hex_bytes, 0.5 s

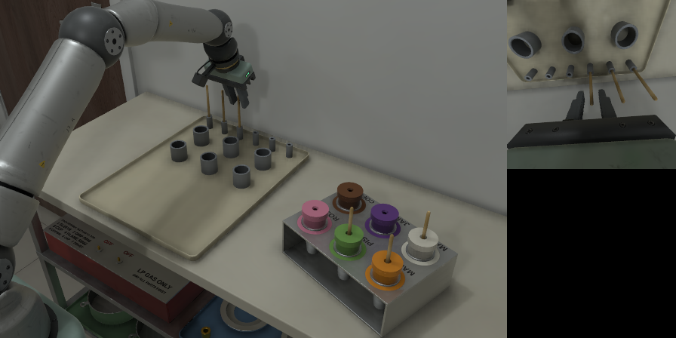R -47 622 1184, 20 94 28, -82 0 58, 25. Base. Camera 735, -1 57 82, 100 2 0

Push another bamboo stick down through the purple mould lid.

7F47FF7CA800800800FED800800800
